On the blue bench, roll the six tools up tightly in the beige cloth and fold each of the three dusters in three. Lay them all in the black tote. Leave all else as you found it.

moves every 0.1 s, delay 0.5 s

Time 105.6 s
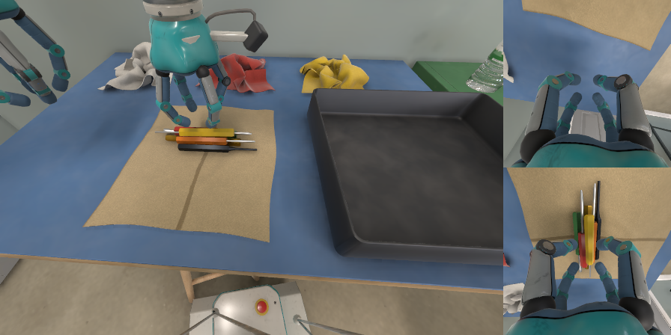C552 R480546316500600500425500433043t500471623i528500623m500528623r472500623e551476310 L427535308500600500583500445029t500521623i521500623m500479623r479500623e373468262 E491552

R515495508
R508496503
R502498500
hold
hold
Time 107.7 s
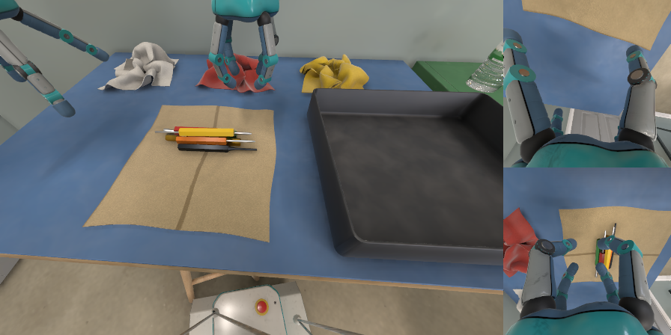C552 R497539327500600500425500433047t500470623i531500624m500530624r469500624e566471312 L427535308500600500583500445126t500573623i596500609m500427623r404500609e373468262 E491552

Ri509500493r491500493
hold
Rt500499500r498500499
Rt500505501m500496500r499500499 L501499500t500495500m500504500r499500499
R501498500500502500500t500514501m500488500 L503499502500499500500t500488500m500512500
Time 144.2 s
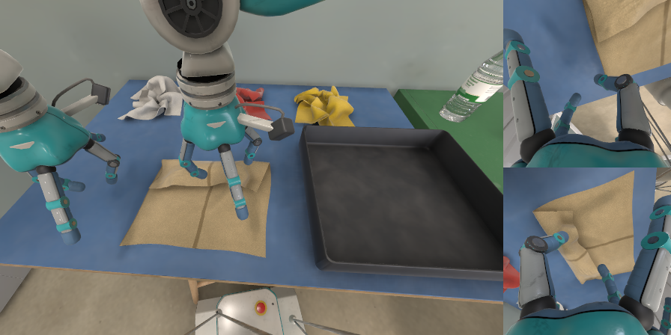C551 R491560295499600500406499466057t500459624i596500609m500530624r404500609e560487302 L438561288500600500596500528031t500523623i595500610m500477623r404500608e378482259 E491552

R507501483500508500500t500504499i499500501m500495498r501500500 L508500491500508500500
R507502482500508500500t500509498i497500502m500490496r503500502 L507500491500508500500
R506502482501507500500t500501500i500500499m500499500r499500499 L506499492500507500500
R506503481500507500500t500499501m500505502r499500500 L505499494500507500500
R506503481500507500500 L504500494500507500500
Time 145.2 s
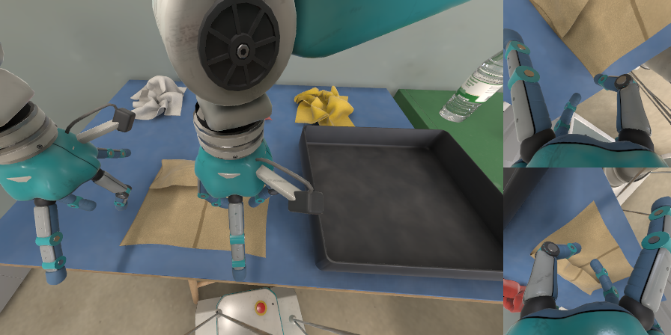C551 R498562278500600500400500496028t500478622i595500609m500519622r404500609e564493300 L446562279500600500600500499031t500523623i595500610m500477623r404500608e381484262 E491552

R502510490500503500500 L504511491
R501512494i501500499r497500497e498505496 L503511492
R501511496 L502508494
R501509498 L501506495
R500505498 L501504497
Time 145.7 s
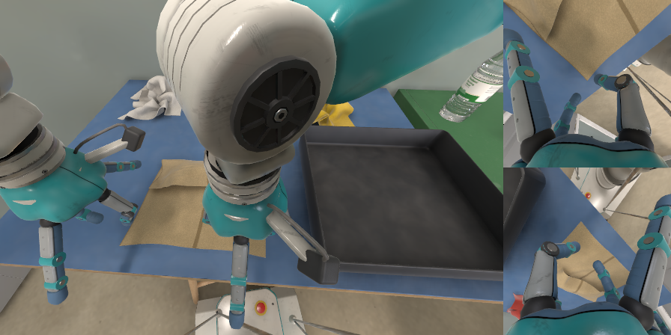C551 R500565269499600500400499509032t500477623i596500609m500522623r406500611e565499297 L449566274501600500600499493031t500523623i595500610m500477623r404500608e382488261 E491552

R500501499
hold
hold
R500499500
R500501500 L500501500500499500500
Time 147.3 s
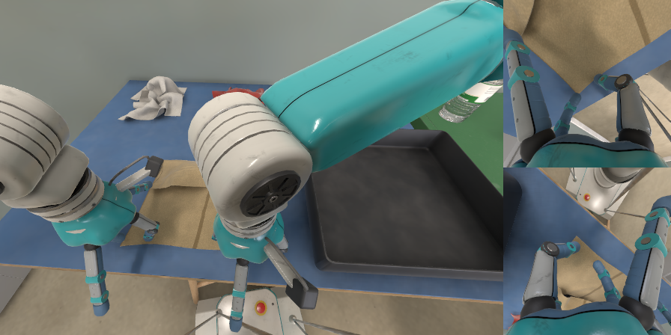C551 R501579269500600500401500516032t500477623i595500610m500522623r407500611e565505294 L451578273501600500600499505031t500523623i595500610m500477623r404500608e386497260 E491552

R500499500
hold
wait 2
R500500500 L500500500
R500501500
R500501500 L500500499
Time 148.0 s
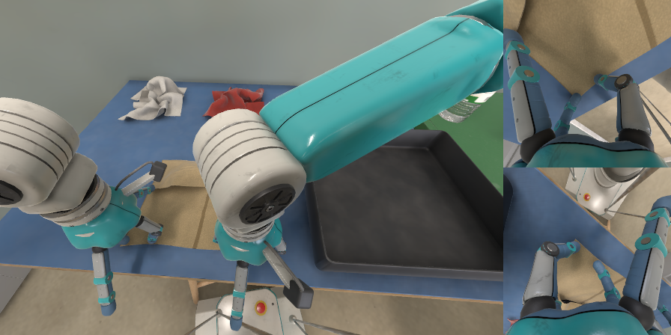C551 R501581269500600500401500515032t500477623i595500610m500522623r407500611e565506293 L451581273500600500600500505031t500523623i595500610m500477623r404500608e386498259 E491552

hold
Lm500499500
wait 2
R501500500
R501501500 Lm500499501
hold
Rm500501501
Rt500499501
R500501499
Rt500503501m500497501r497500497 Lt500496500m500503501
R499501500t500505500m500495500 L501500499t500495500m500504500
R498501500t500505500m500495500 L503500500t500495500m500505500
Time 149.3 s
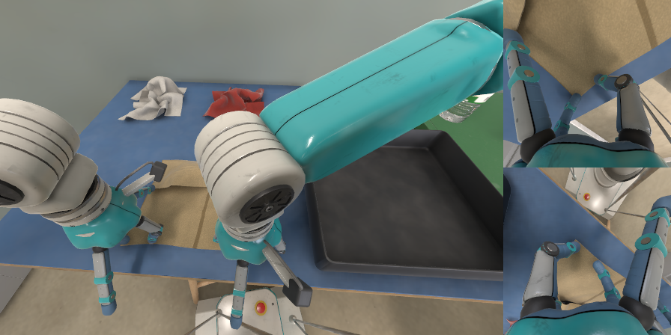C551 R500582269499600500401500515031t500477623i595500610m500522623r407500611e565506293 L451581273500600500600500505031t500523623i595500610m500478623r404500608e386498259 E491552

Rt500506500m500494500 L503500500t500495500m500505500
R498501500t500505500m500495500 L503500500t500495500m500504500
Rt500505500m500495500 L503500500t500495500m500504500
R498501499t500505500m500495500 L503500500t500495500m500504501
R498501499t500505500m500495500 L502500500t500495500m500504501
R498501500t500505500m500495500 L502500500t500495500i501500499m500504500
R498501500t500505500m500495500 L502500500t500494500m500505500
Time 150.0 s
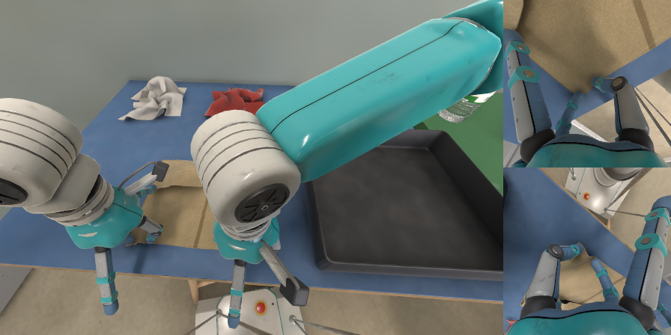C551 R499582269499600500401499516018t500485623i595500610m500516623r407500611e564506293 L452581273500600500600500505018t500516623i595500610m500484623r404500608e387499260 E491552

R498501499t500505500m500495500 L502500500t500494499m500505500
R498501499t500505500m500495500 L502500500m500505500
R498501500t500505500m500495500 L502501500t500495498m500505498
Rt500500499m500494500 Lt500491495i500500499m500511493r503500503
Rt500507496i501500499m500491495r497500498 L501500499t500486492i497500502m500518489r505500504
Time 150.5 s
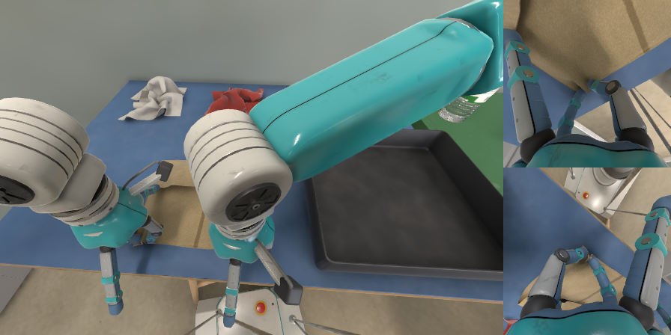C551 R498582269499600500401499515004t500493623i595500610m500510623r407500611e563507293 L454581273501600500600499505006t500509624i595500610m500489623r404500608e388499260 E491552

Rt500513493i498500502m500483490r499500500 Lt500485491i495500504m500520487r505500504
Rt500519490i495500504m500478485r503500502 Lt500486491i495500504r505500504
R501502499t500518490i494500505m500478485r506500505 Li497500502r505500504
Ri494500505r506500505 Li498500501r505500504
Ri495500504r504500503 Li498500501r506500504
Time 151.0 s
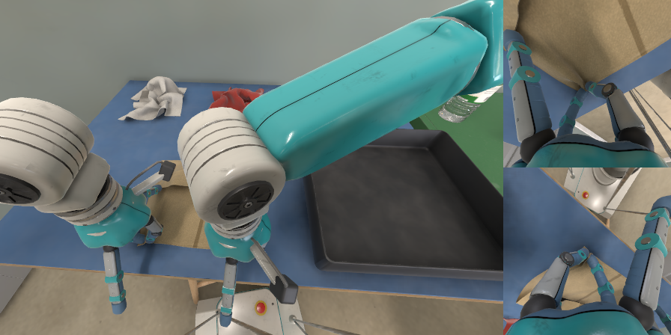C551 R497582270499600500401499515000t500493624i595500610m500507624r407500611e562507293 L454581274500600500600500505000t500505623i592500612m500492623r406500610e389500261 E491552

Ri496500503 L500499500i497500502r506500504
R500498500i497500502r502500502 L500496500i495500503r505500503e501496504
R500493500 L500491500r505500503
R500487501 L500486502i497500501
R501482502i499500501r502500501 L500482503i498500501r503500502
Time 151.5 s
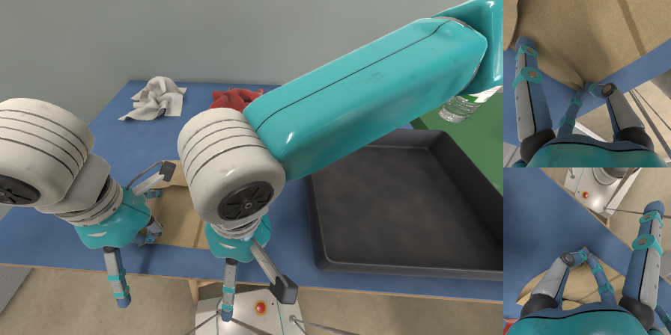C551 R497582270500600500401500515000t500495624i588500615m500508624r413500616e562507293 L454581273500600500600500505000t500505623i585500617m500492623r413500616e389500261 E491552

R501480503i498500501 L501481503i498500501
R501480504r503500501 L501481505i497500502
R500481506i499500500r503500502 L500481507i497500501r500500499
R501482507i503500498r504500502 L500482507r499500499
R501483507r504500502 L501484507r500500499
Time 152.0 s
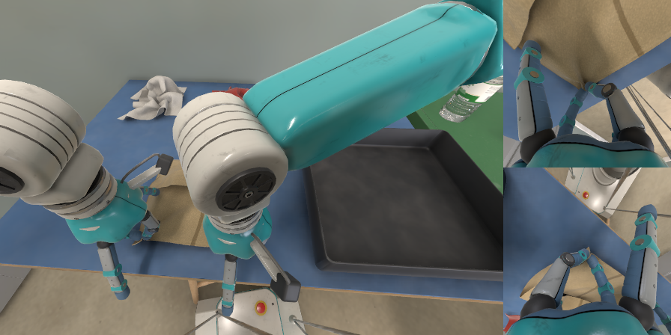C551 R497577270500600500401500516000t500495624i585500617m500508624r416500618e562504294 L455575274501600500600499505000t500505623i580500620m500492623r419500620e388496262 E491552

R501486507r502500501 L501486507i498500501r503500501
R501489506r502500501 L500490505
R500492504 L500492504r504500502
R500495501
hold
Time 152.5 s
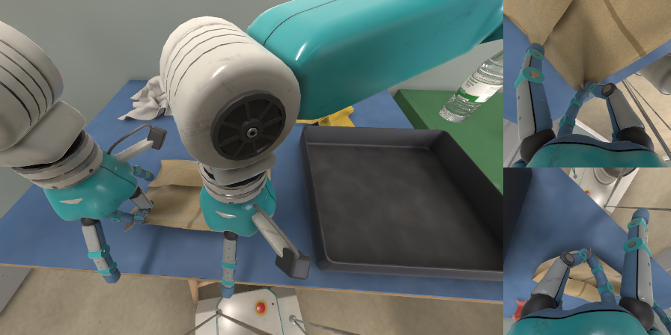C551 R498567274500600500401500516000t500495624i581500620m500508624r421500621e564499297 L455566278501600500600499505000t500505623i577500621m500492623r420500620e388490265 E491552

L500499499
hold
R500498500 L500498500
R500495503 L501495503
R501491508 L501491507
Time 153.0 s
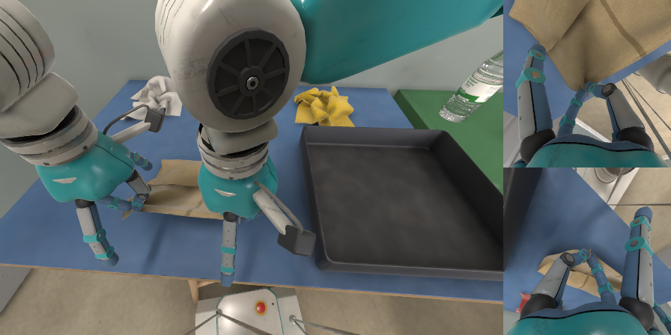C551 R498564276500600500401500516000t500495624i582500619m500508624r423500621e565496298 L455563280501600500600499505000t500505623i575500622m500492623r425500622e387488266 E491552

R501487513500499500500 L501487513500501501500
R502484516e504485507 L501484517
R502483519500499500500 L501483519500501500500
R501484519 L501484520
R502487521498499500500 L501487522499501500500
R502489522496498500500 L502489523497501500500
R502491524496498500500 L502491524496501501500
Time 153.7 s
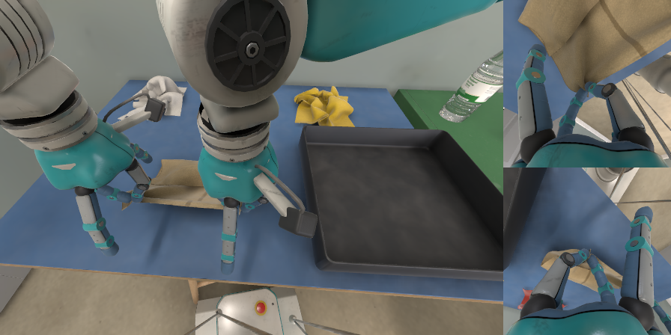C551 R498560280500600500401500515000t500495624i583500619m500508624r423500621e566492301 L455559285500600500600500504000t500505623i575500622m500492623r425500622e389484268 E491552

R502493524496498501500 L502492524496502501500
R502495524495498501500 L502495524495501500500
R502497524495499501500 L502497525495501500500
R501500524495499501500 L501500525495501501500
R501503523494499500500 L502503525495501501500
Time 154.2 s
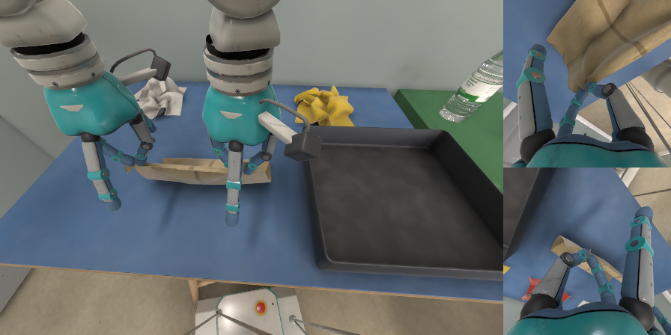C551 R499552294500600495401500512000t500495624i583500619m500508624r423500621e570486303 L456551298500600496600500502000t500505623i575500622m500492623r425500622e393480272 E491552

R501506522494499500500 L502506524495501501500
R502508522495499501500 L501508523495501501500
R502510519495499501500 L501510519495501500500
R501510516496500500500 L501510516496500500500
R500508511497500500500 L501509512498500501500
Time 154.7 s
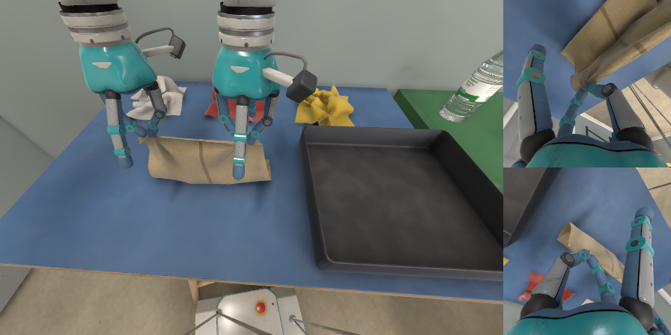C551 R500552306498599486401500510000t500495624i583500619m500508624r423500621e570485303 L457551310499599486600501500000t500505623i575500622m500492623r425500622e402480277 E491552

R500506507498500500500 L501506508499500501500
R501503503 L501502503
L500500500500500500500
hold
hold
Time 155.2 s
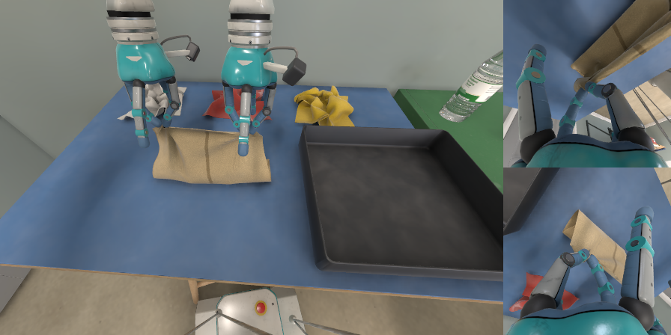C552 R503561324498597477400500509000t500495624i583500619m500508624r423500621e568492308 L460560328499597477600501499000t500505623i575500622m500492623r425500622e418487287 E491552

hold
R500501501 L500500501
R500503502 L500502502
R500505503 L500505503
R500507505 L501507505
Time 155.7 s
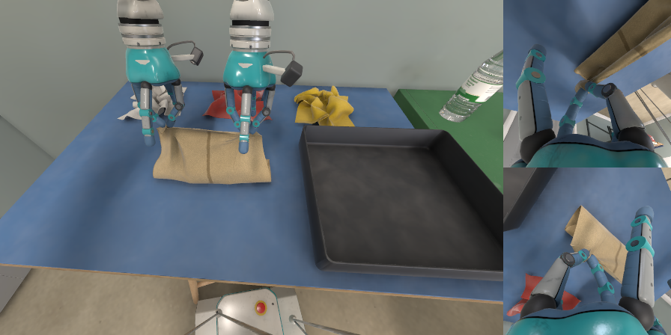C551 R501559319498597476400500509000t500495624i583500619m500508624r423500621e565489302 L458558323498597476600501499000t500505623i575500622m500492623r425500622e417484281 E491552

R500508505 L501508505
R501508505 L500508505
R500508505500500501500 L501508505
R500508505 L501508505
R501509504500500500500 L501508505
R500509503 L500508504
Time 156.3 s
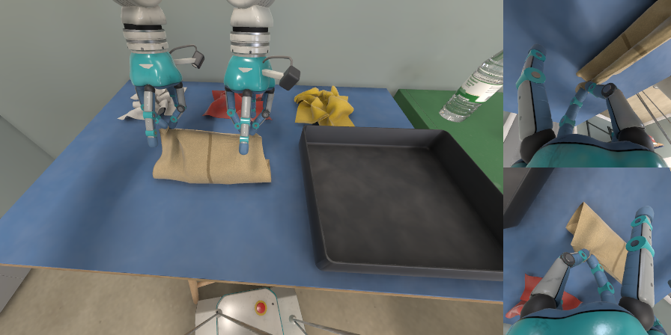C551 R501562321498597476400501509000t500495624i583500619m500508624r423500621e562491301 L458561325498597476600501499000t500505623i575500622m500492623r425500622e421486281 E491552

R500508502 L500508503
R500507502 L500507502
R500505502 L500505501
R500503501 L500503501
R500501500
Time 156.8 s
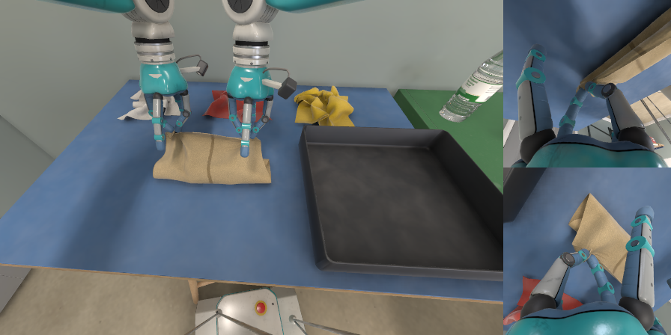C551 R501568324498597475400500509000t500495624i583500619m500508624r423500621e559493299 L458566328498597475600501499000t500505623i575500622m500492623r425500622e429489281 E491552

L501499499
hold
hold
hold
hold
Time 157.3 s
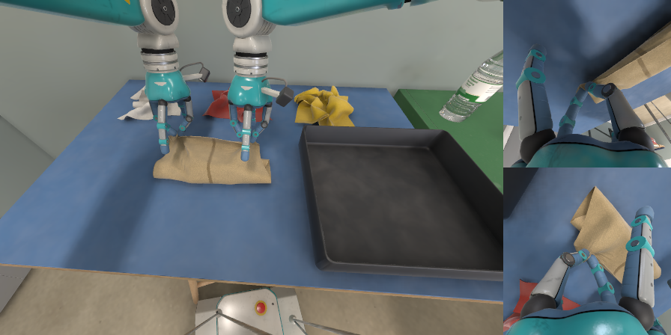C551 R501571325498597475400500509000t500495624i583500619m500508624r423500621e557495298 L458570329498597476600501499000t500505623i575500622m500492623r425500622e433491280 E491552

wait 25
R500499500 L500499500
R500499501 L500500501
R500499502501500500500 L501500502501500500500
R501500503502500500500 L501500503502500500500
R501501504502500500500 L500500503502500500500
R501500504502500500500 L500500503502500500500
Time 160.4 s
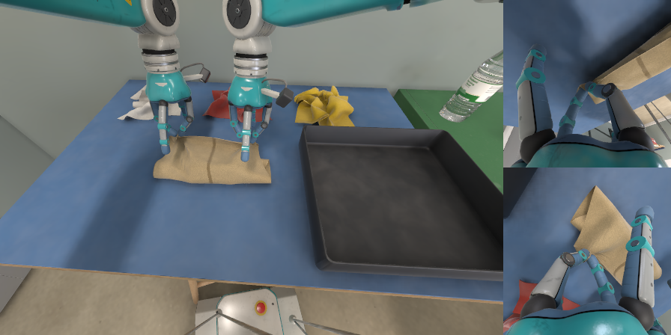C551 R501571325498597475400500509000t500495624i583500619m500508624r423500621e557495298 L458570329498597476600501499000t500505623i575500622m500492623r425500622e433491280 E491552

R500500503502500500500 L500501502502500500500
R500500503 L500501502502500500500
R500500502501500500500 L500500501
L501499501501500500500
R501499500501500500500
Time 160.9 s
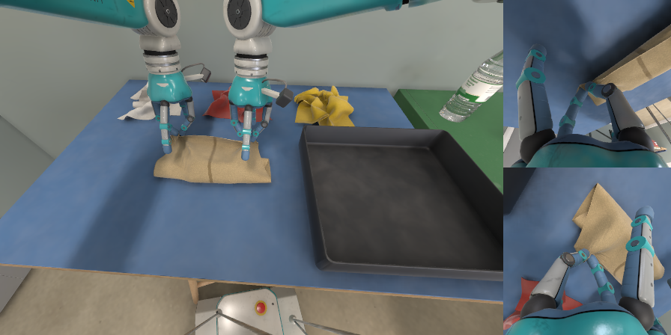C551 R501572327498597478400500509000t500495624i583500619m500508624r423500621e556495298 L458571331499597478600501499000t500505623i575500622m500492623r425500622e436491280 E491552

hold
hold
hold
R500499498 L500500498
R500501497 L499501497
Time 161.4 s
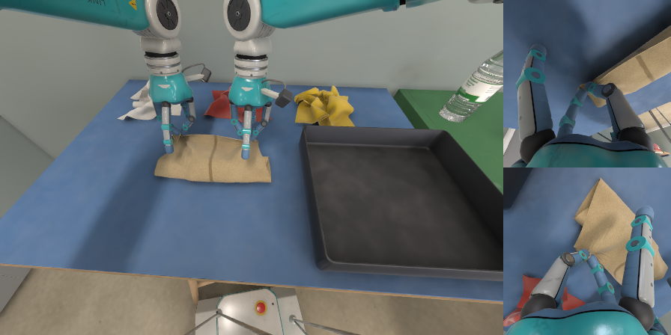C551 R501573329498598480400500509000t500495624i583500619m500508624r423500621e556495298 L459572332499598480600501499000t500505623i575500622m500492623r425500622e437492280 E491552

R500503497 L499502496
R499503496e498499499 L500503496
R500503496 L500504496
R500502497 L500503496
R500502497 L500502497
R500501498 L500501498
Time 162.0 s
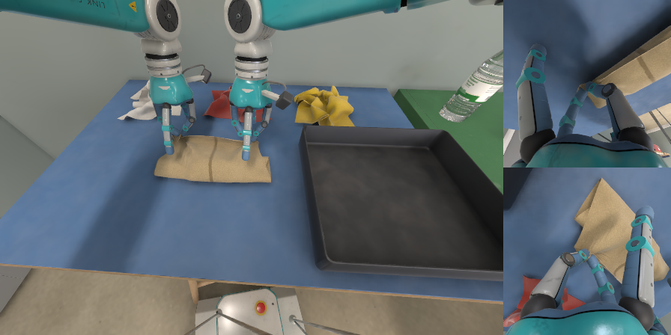C551 R501574328498598480400500509000t500495624i583500619m500508624r423500621e556495298 L458573331499598480600501499000t500505623i575500622m500492623r425500622e435492280 E491552

hold
hold
hold
Rt500514491i503500498m500480487r499500499 Lt500489493i502500499m500517489r498500499
Rt500503495i504500497m500492493r491500495 Lt500499497i510500494m500506495r490500495
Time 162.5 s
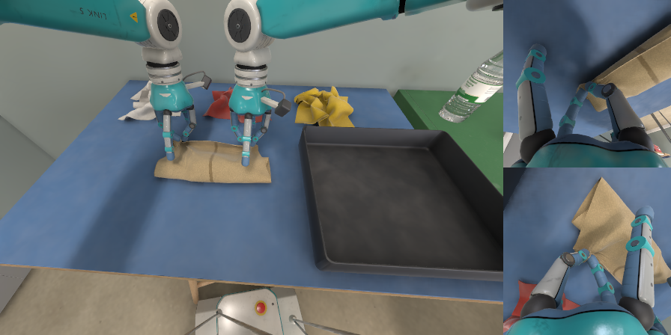C551 R501576327498598480400500509000t500495624i583500619m500508624r423500621e555496297 L458576330499598480600501499000t500505623i575500622m500492623r425500622e435494279 E491552

Rt500490498i509500494m500506498r489500493 Lt500510499i514500492m500493499r485500491
Rt500485499m500512499r487500492 Lt500514500i517500489m500488500
Rt500485500m500514500r490500492 Lt500515501i513500491m500486502r489500492
Rt500492501m500509501r491500493 Lt500508501i509500493m500491502r492500494
Lt500502501m500497501
Ri503500497r497500497 Lr496500497
R500499499t500501500i503500497r497500498 Lt500499500
